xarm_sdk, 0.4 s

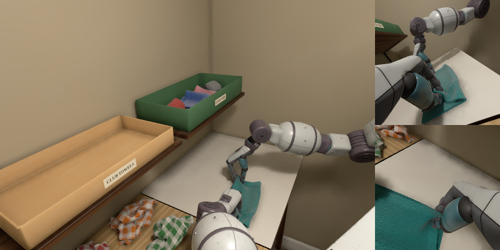R 599 -87 810, -25 12 -96, 96 19 -23, 0, tips 22 48 154, 30 67 156, 6 63 154. L 518 114 815, 6 -45 -89, -19 87 -45, 0, tips 21 -50 152, 30 -70 154, 5 -69 153. Base. Camera 200 773 1518, 57 -71 -41, -79 -61 -5
right.set_servo_cartesian([598.9, -87.0, 809.8, -166.7, -9.1, 99.0])
right.set_gripper_position(0)
right.move_thumb(21.9, 48.0, 154.3)
right.move_index(29.8, 67.3, 155.7)
right.move_middle(5.5, 62.6, 154.1)
left.set_servo_cartesian([517.9, 113.7, 814.8, -153.0, -1.7, -168.6])
left.set_gripper_position(0)
left.move_thumb(20.9, -50.0, 151.8)
left.move_index(30.5, -69.9, 154.3)
left.move_middle(5.4, -68.8, 153.3)
base.move(0.0, 0.0, 0.0)

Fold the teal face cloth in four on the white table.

right.set_servo_cartesian([601.3, -86.5, 808.8, -166.7, -9.1, 99.0])
right.move_thumb(22.5, 63.5, 149.3)
right.move_index(29.2, 55.5, 151.5)
right.move_middle(5.8, 60.3, 153.0)
left.set_servo_cartesian([523.0, 115.6, 815.1, -152.8, -2.2, -168.1])
left.move_thumb(22.2, -57.8, 149.3)
left.move_index(29.9, -62.3, 151.5)
left.move_middle(5.5, -67.8, 152.8)
base.move(0.1, 0.0, 0.0)
